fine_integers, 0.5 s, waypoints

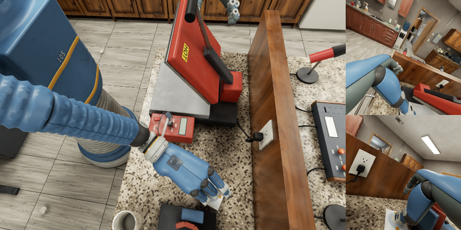R 855 -439 99, 56 -20 -81, 67 -47 58, 53, tips 27 21 198, 26 129 200, 11 70 119, -18 64 106. L 809 230 255, 13 -83 -55, -96 -24 13, 154, tips 26 17 196, 37 -167 199, 7 -168 200, -22 -169 194. Camera 776 -536 781, -13 45 -88, 99 15 -7
85511,-43861,9885,22890,12566,5717,5285,2682,2084,19763,2643,12893,19971,1089,7026,11947,-1847,6431,10635,80859,22951,25518,18510,-13521,8825,15360,2639,1728,19639,3710,-16703,19851,703,-16764,19956,-2207,-16857,19365

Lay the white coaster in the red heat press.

85284,-43677,9485,27837,887,8365,5269,2675,2065,19762,2643,12910,19973,1105,7038,11934,-1860,6448,10632,80850,22967,25518,18511,-13528,8827,15360,2639,1727,19639,3711,-16703,19851,703,-16764,19956,-2208,-16857,19365
